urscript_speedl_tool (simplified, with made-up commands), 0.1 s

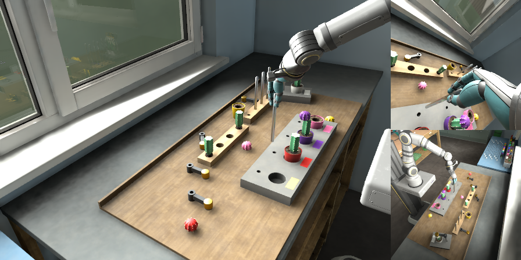R 210 416 827, 0 100 0, -19 0 98, 2, tips 13 31 105, 21 45 106, 6 47 106. Base. Camera 615, -3 52 86, 100 5 0

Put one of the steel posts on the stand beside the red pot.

speedl(in_tool([-0.003, -0.025, 0.038, 0.01, -0.03, 0.03]), a=5)
rq_move(255)
set_thumb([0.000, 0.000, 0.000])
set_index([0.000, 0.000, 0.000])
set_middle([0.000, 0.000, 0.000])
set_base([0.000, 0.000, 0.00])
